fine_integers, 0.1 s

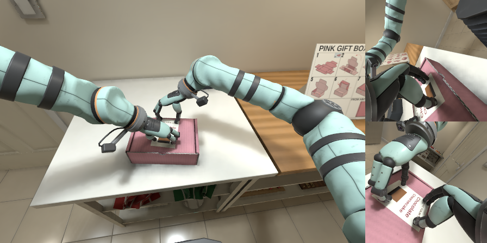R 517 -20 949, -16 9 -98, 25 97 5, 42, tips 13 12 105, 18 66 105, 4 67 105. L 436 1 945, 26 -9 -96, 18 98 -5, 44, tips 7 -11 104, 17 -67 105, 3 -67 105. Base. Head -8 38. Camera 168 -12 1323, 66 -11 -74, -14 -99 2
51725,-1959,94928,-3653,-29513,-1007,4213,1299,1190,10475,1816,6637,10543,359,6689,10546,43583,130,94506,2439,28609,-1004,4359,715,-1108,10428,1725,-6737,10535,327,-6718,10545,0,0,0,-1404,6572

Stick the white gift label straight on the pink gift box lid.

51671,-2021,94327,-3639,-29475,-1095,4890,1295,603,10441,1813,6658,10544,345,6730,10524,43396,167,93861,2414,28734,-1052,4447,1966,-1060,10428,1772,-6731,10548,330,-6764,10544,11,-2,0,-1407,6565
